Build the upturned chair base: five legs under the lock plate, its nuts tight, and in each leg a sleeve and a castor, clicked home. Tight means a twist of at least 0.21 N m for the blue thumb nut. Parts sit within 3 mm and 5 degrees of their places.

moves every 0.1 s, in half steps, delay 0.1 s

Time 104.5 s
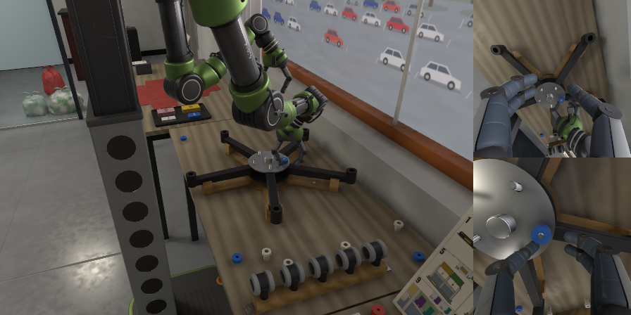C530 R542658522502600498600498499039t500470646i512527646m488527647e511579455 L534609574500600500598500478047t500532646i512469646m488468646e455589528

Rt500502500
hold
hold
hold
R500500498
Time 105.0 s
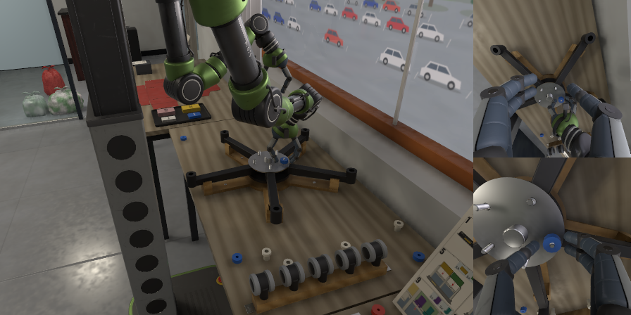C530 R540658526501600498600498499038t500471646i512527646m488527647e511578457 L534609573500600500598500478047t500532646i512469646m488468646e455589528

R508502499
R516502502
R520502515
R523500526
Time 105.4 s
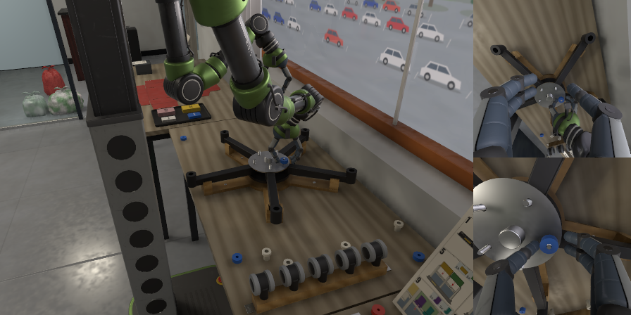C530 R541658526501600498600499499038t500471646i512527646m488527647e512578458 L534609573500600500598500478047t500532646i512469646m488468646e455589528

R530498527t500501499
R540498520t500503499
R548498501t500505499
R549498485t500507499
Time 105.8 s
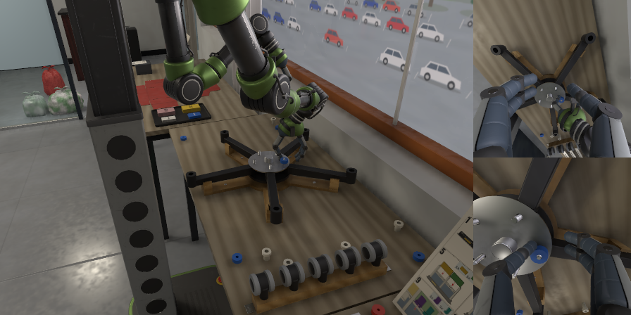C530 R546658531501600498600499499043t500467646i512527646m488527647e517573464 L534609574500600500598500478047t500532646i512469646m488468646e455589528

R541498480t500508498
R526500488
R493500509
R464498527t500499501
